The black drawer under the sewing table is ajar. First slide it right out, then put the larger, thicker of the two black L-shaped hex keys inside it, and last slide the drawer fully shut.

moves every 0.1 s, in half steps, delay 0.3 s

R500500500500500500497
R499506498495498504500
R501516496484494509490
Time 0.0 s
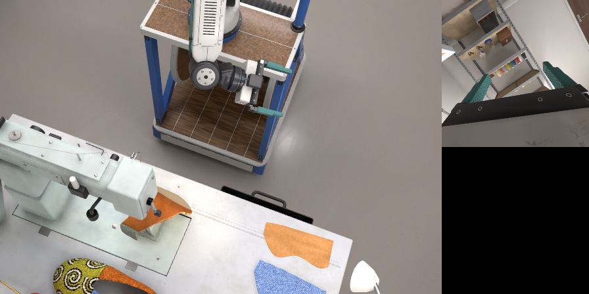C563 R558785438595530494518463591110

R501528491471490515500
R500538485460488525486
R499544484451484532500
R499548484446480536495
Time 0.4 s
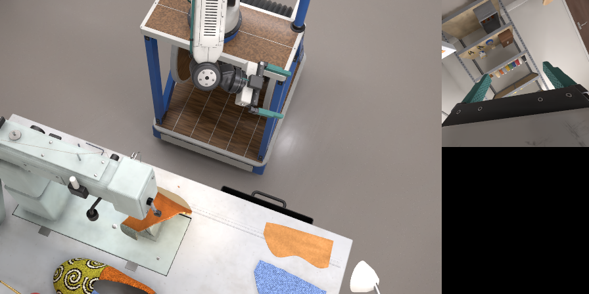C563 R558789437593535494516476596100

R498550482447478537500
R498548480449476539494
R498548480450472541500
R497548482452468540495
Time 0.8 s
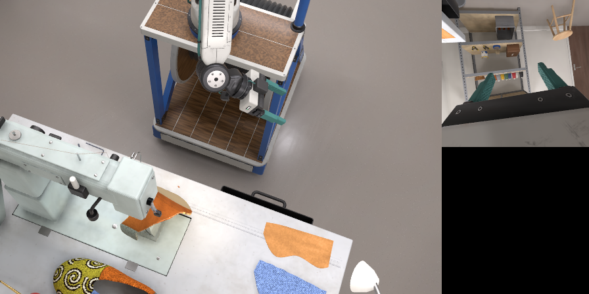C563 R558798433584553489505513599091

R497546482454466540500
R497546482456464541494
R497546482460462540500
R496546480462460539494
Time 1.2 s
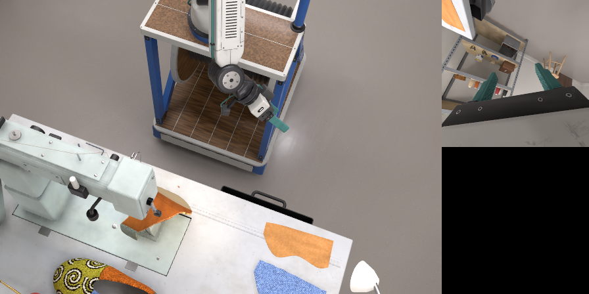C563 R558809429569571483474546585080

R496544480462458539500
R497544482464456540493
R497544482469454541500
R498544482471452541493
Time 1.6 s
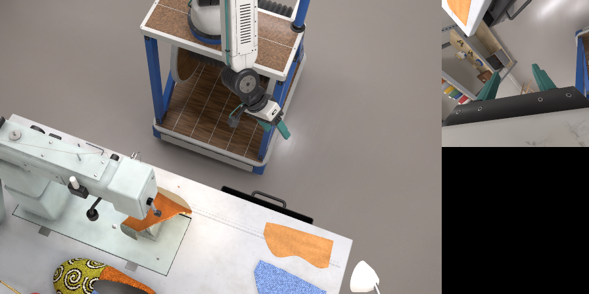C563 R557819425551583477436554555068

R498544480471452541500
R496542480473452540492
R497542482475450541500
R498542482478448543492
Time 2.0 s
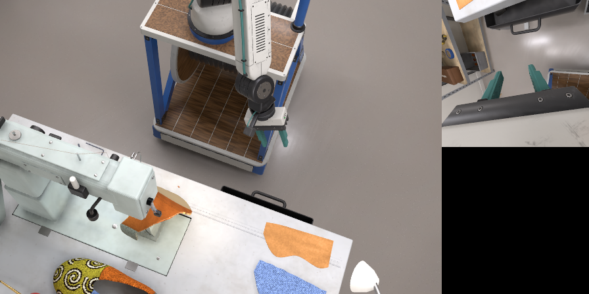C563 R556829420533590471409538514054

R498542480481448541500
R497542478483448541490
R497544478483448541500
R500544479486446542500
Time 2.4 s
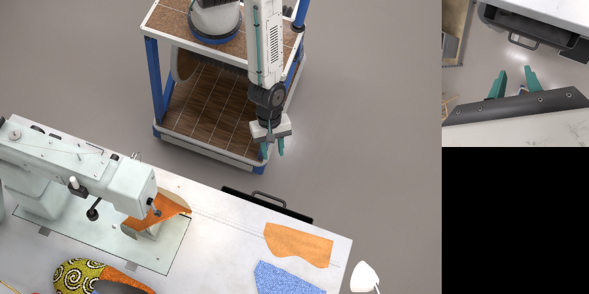C563 R556840415515592464406502466038

R500542479489446539500
R500540479492448536500
R500536481495454531500
R501530483498462526500
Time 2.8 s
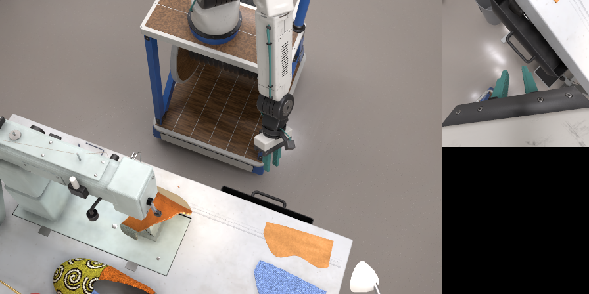C563 R555849411504591458428474436028

R500522487499470517500
R501516491499478511500
R501510496500486506500
R499504498
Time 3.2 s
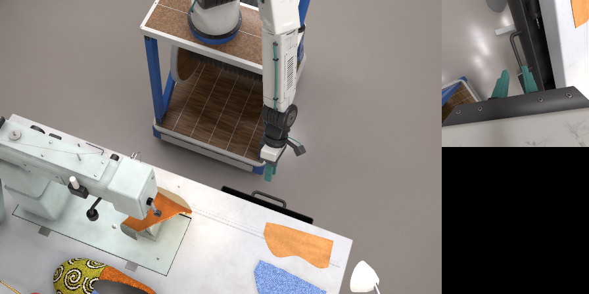C563 R555857407499590456462459417028

hold
hold
R503512489
R507526477
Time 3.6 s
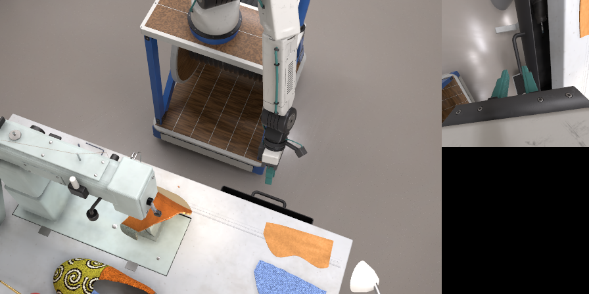C563 R555858406499590456469458415028

R509538468
R508544464
R504542467
R501536477
R502526485
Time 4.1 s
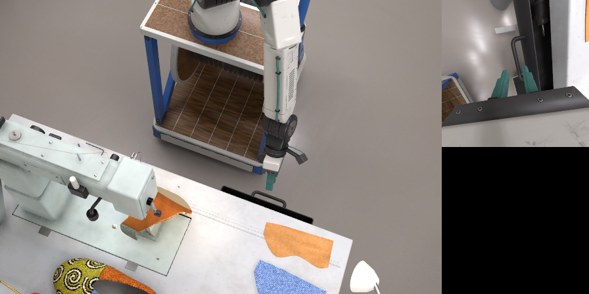C563 R557863402499590456469458415028

R501516489
R501508496
R500502500
hold
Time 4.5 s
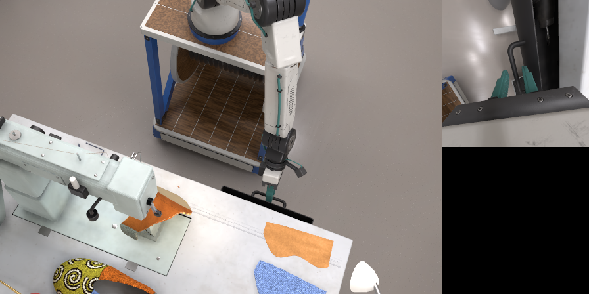C563 R557872396499590456468458415028

R500498500501500502472
hold
hold
hold
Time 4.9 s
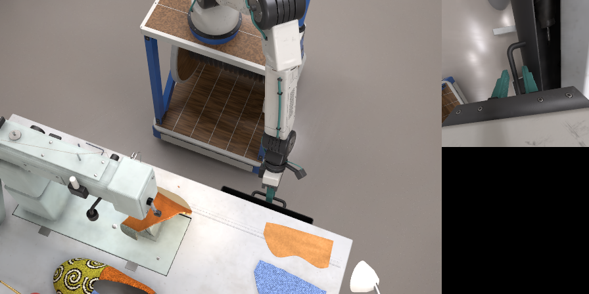C563 R557873395499590456468458415028

hold
hold
R500500500499502498500
hold
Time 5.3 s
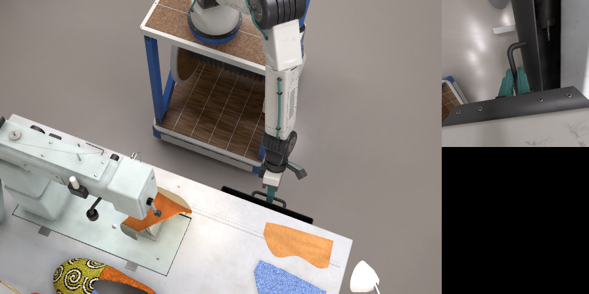C563 R557873395498590456469458415010

hold
R503500510
R509500522
R514500540
R520500552
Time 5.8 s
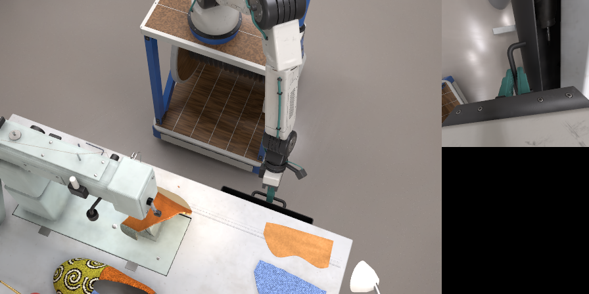C563 R557873395499590456469458415010

R526500569
R529500579
R532500584
R532500582
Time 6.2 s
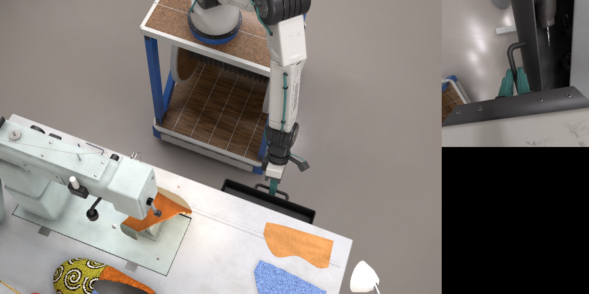C563 R560873403499590456469457415010

R528500575
R525500568
R522500556
R518500545
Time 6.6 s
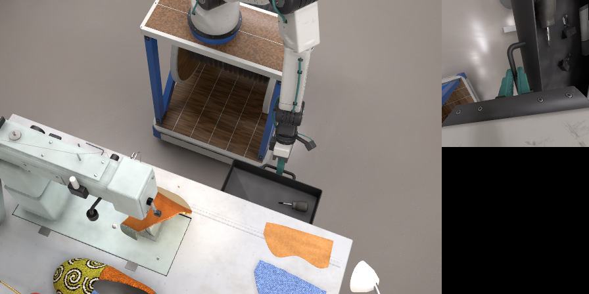C563 R567873421499589455469457415010

R513500534
R510500524
R507500517
R505500511
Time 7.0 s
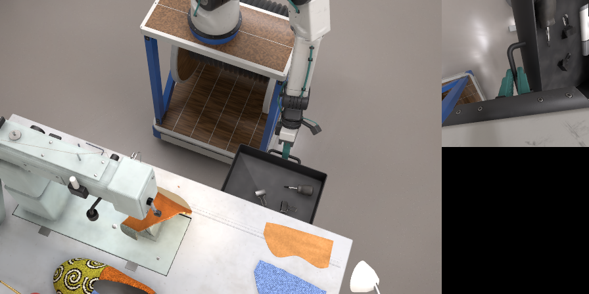C563 R572873435499590456469457415010

hold
hold
R501500502
R500500500502502499516
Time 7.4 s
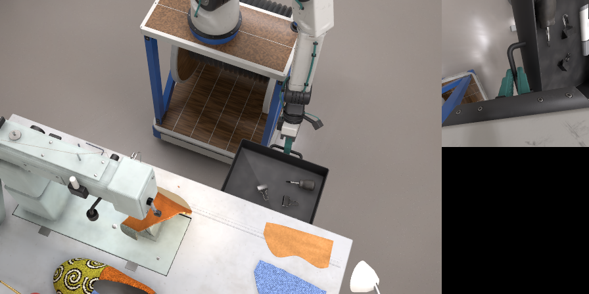C563 R573873438499589455469457415010

hold
hold
R502500499
hold
R500500500
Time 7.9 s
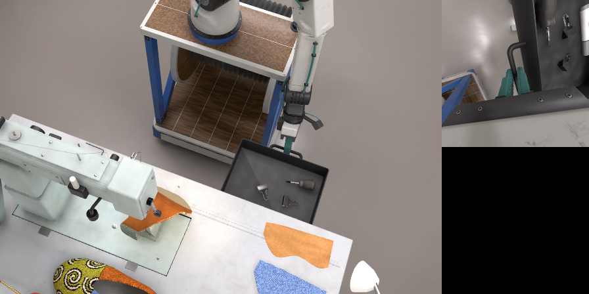C563 R573873438499590456469458415025

hold
hold
R500484508
R498464515499500498500
R495436510496508493500
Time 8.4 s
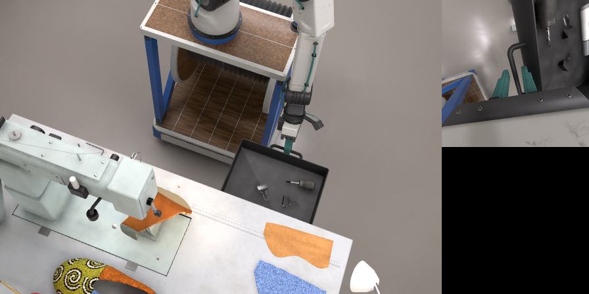C563 R573873438498590456468458415026

R485416500495518489500
R454422479498532486500
R418440458500544485500
R399454450498550488500
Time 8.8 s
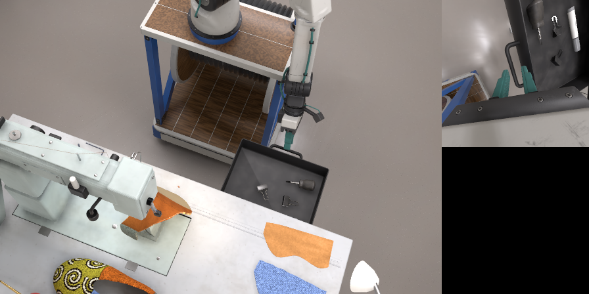C563 R572862440500589454463458417026

R394462449498552488500
R389468453498552488500
R384472458497552490500
R381478466498552492500
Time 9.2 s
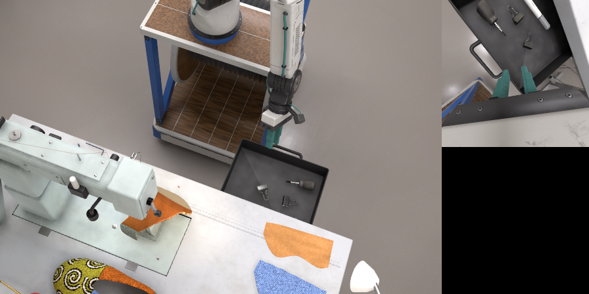C563 R551848429493589455430463439026

R378482471497552490500
R378486477497552490500
R377488482498552492500
R376492484498552492500
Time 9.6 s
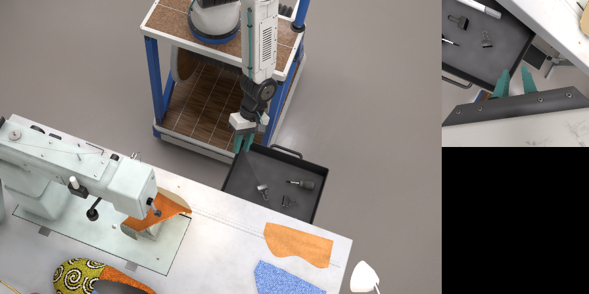C563 R528843422484589458411469467026

R374494487495552491497
R376494490493552492500
R376494492494552494500
R374496493494550494500
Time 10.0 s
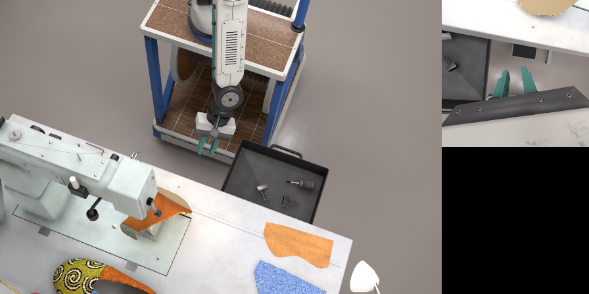C563 R501841418476590464403476506026

R375498495493550492500
R375498495491550492500
R375498497490548495500
R375498497490546495500
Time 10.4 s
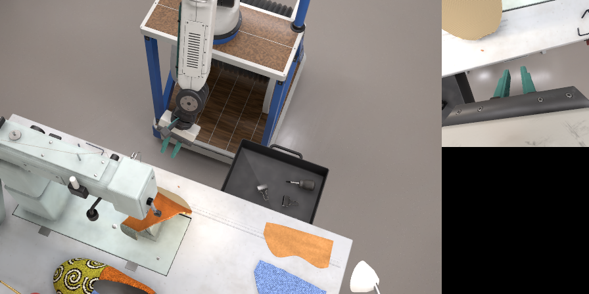C563 R473840417469590470411484543023

R377498494490544495500
R383500494491542497500
R392498496491538499500
R411498496491530499500
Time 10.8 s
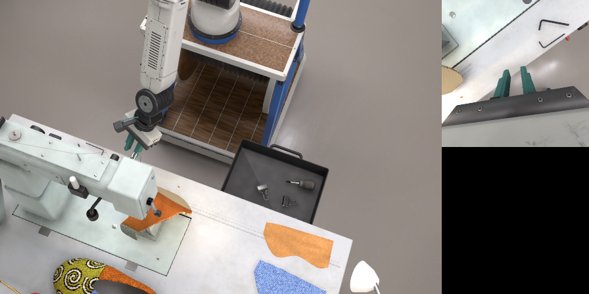C563 R442839416464590476435494576023

R428498497491524499500
R449500499494518500500
R466498498496512501500
R483498499
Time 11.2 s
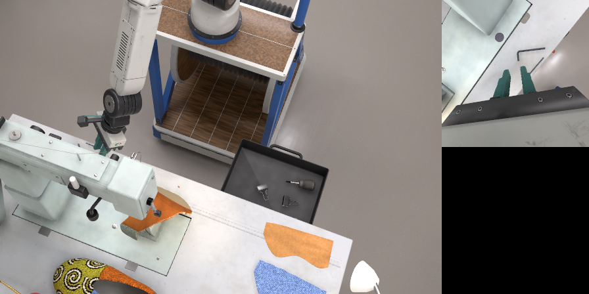C563 R424839415461589479453500588023

hold
hold
R500500500
R500502500
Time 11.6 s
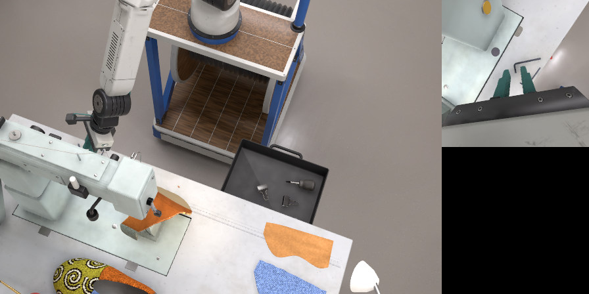C563 R417839415459589480460502592023

R497510497
R493518492501500497500
R491526490503502497500
R489530491
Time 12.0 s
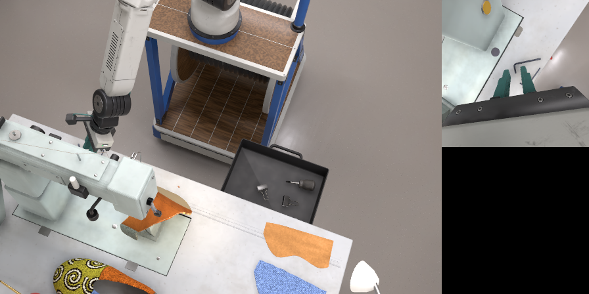C563 R417839415459589480460502592023

R492528494502502499500
R497524497504500499500
R499518498
R500512500501500497500
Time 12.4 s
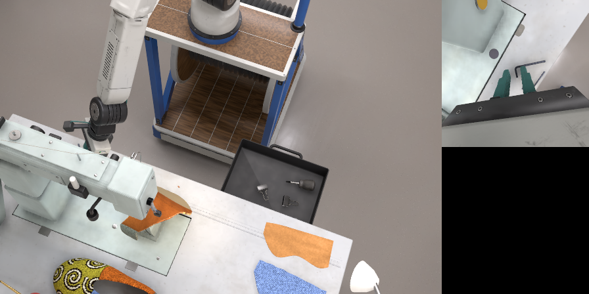C563 R415846413460590482461501592023

R501508502
R500506500
R500504500
R500504500
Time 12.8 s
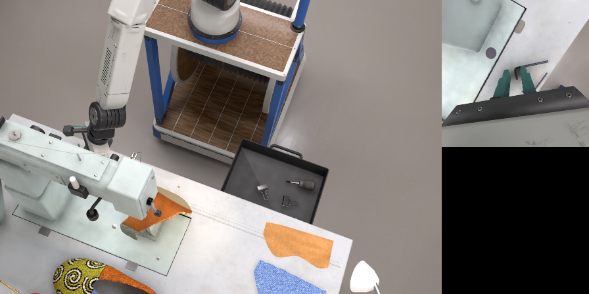C563 R415849413461591483461500592023

hold
hold
R500502500500500500477
hold
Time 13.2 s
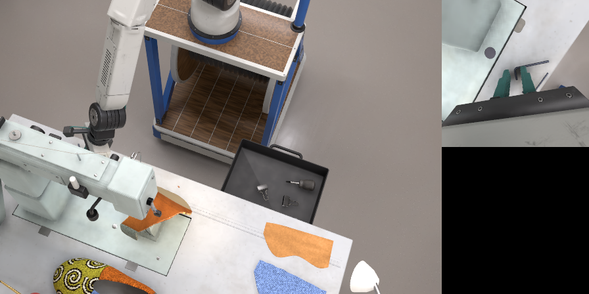C563 R415849413461591483461500592023

hold
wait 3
R502486506498500501500
R507466515497502503500
R515440527495500504500
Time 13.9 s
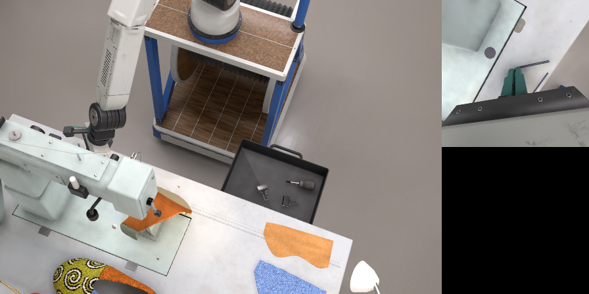C563 R415849413461591484461500592003

R530426537495498504500
R557434547497494503500
R584454549499488503500
R606472526498480501500
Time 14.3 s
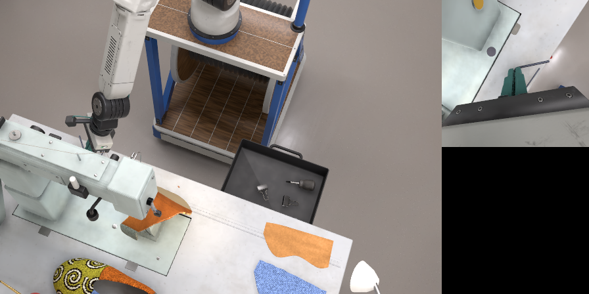C563 R418840417459589481461502592003

R618484497498474501500
R620492475498470501500
R621494465496468501500
R619496457496468501500
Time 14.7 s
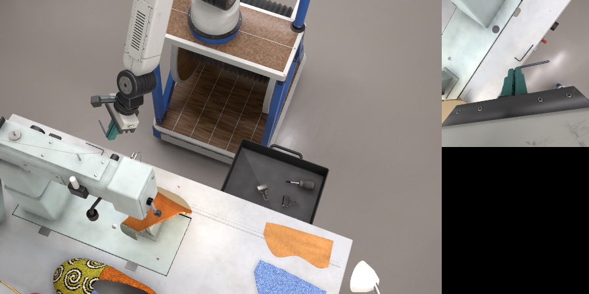C563 R437830424460588474450503587003

R618498455496468499500
R620498454494468500500
R621498458494468502500
R623504466496468501500
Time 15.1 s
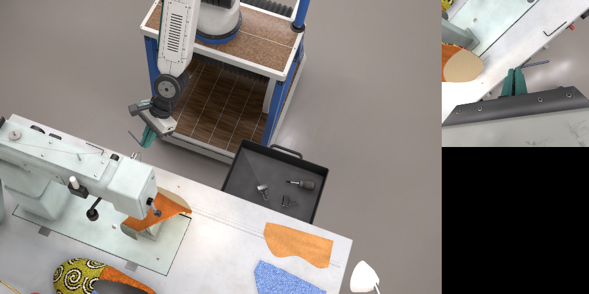C563 R467829415467587462429504571003

R626508475497468499500
R626514486497468499500
R627520496500468500500
R624524508502468499500
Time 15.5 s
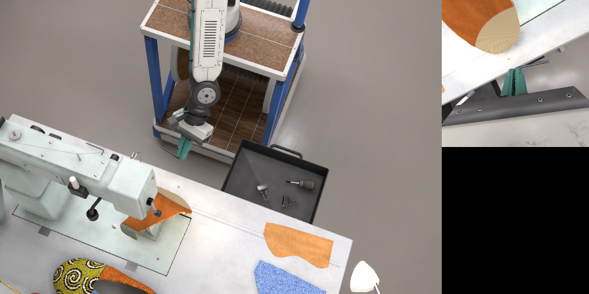C563 R491829409475585453416505554003

R622528516502468499500
R621536525502468499500
R616542531504468499500
R608554529504470501500
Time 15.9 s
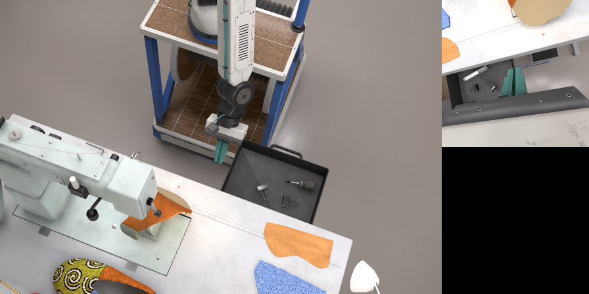C563 R518834409486585449406505533003

R596568527504474501500
R569582520506480500500
R541588512509486501500
R523584507509490501500
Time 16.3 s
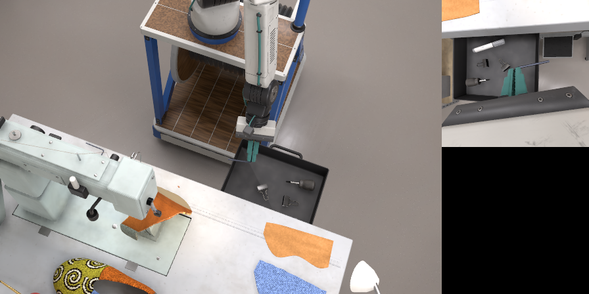C563 R545846416498586450400503509003

R512574505507494502500
R507562502504498501500
R505550503504498501500
R501536502505498503500
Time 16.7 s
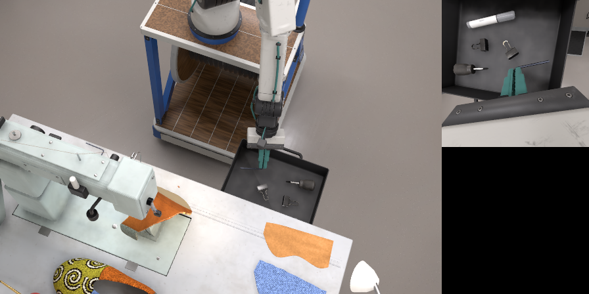C563 R551863418501589454400502501003

R501524502
R501514502
R500508500
hold
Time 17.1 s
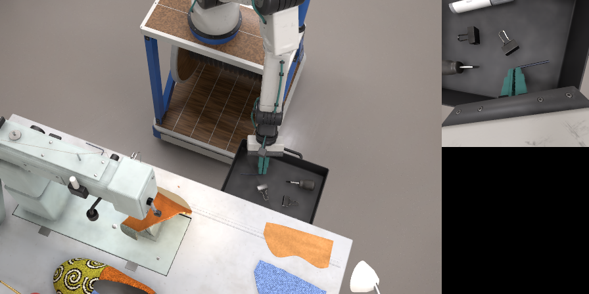C563 R551873419500591458400500500003

hold
hold
R500500500500500500515
hold
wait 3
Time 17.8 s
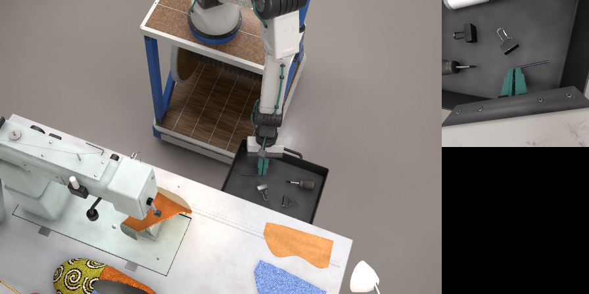C563 R551875419500591457400500500003

hold
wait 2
R500482500499496503500
R501460502495488506500
R503432503490480509500
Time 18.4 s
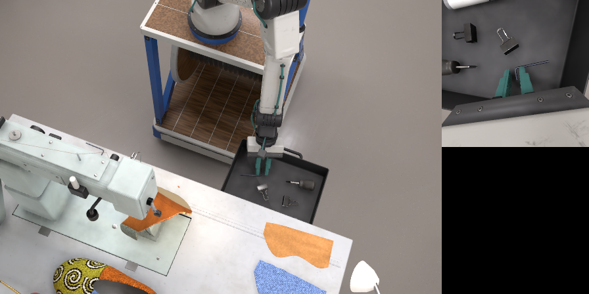C563 R551875419500591457400500500018

R506416506487472512500
R522424525488462516500
R540448542491454519500
R555474556496450522500
